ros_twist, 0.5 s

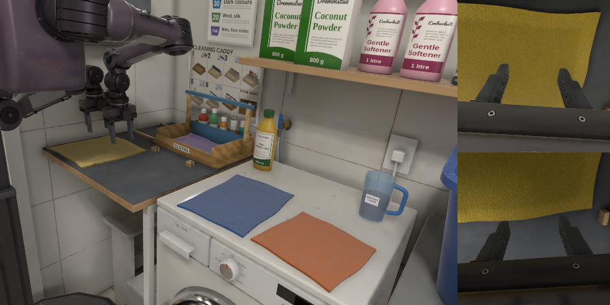R 357 94 925, 5 -1 -100, 100 0 5, 62. L 360 261 925, 6 0 -100, 100 -1 6, 63. Base. Camera -294 -907 1321, 74 57 -35, 63 -77 8

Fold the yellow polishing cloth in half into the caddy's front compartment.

right_twist: {linear: {x: -0.051, y: 0.019, z: -0.050}, angular: {x: 0.00, y: 0.10, z: 0.02}}
right_gripper: {position: 0.062}
left_twist: {linear: {x: -0.053, y: 0.018, z: -0.051}, angular: {x: 0.00, y: 0.11, z: 0.02}}
left_gripper: {position: 0.063}
cmd_vel: {linear: {x: 0.000, y: 0.000}, angular: {z: 0.000}}
